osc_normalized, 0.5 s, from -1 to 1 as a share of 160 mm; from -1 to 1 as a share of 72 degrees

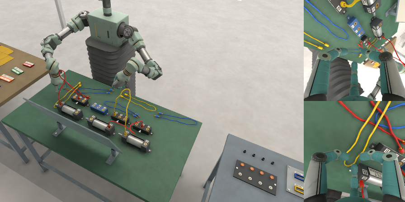R 554 -108 86, 0 0 -100, 3 100 0, 28, tips 0 -22 133, 19 11 132, -19 11 132. L 430 329 241, 19 -51 -84, 96 -10 27, 40, tips 0 28 147, 24 -14 147, -25 -14 146. Base. Camera 1329 1013 1234, -64 -28 -71, -46 89 6

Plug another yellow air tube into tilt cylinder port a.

[-0.051, -0.005, -0.386, -0.001, 0.003, -0.039, 0.61, 0.000, 0.000, 0.000, 0.000, 0.000, 0.000, 0.000, 0.000, 0.000, 0.000, 0.000, 0.000, 0.000, 0.000, 0.000, 0.44, 0.000, 0.000, 0.000, 0.000, 0.000, 0.000, 0.000, 0.000, 0.000, 0.000, 0.000, 0.000]
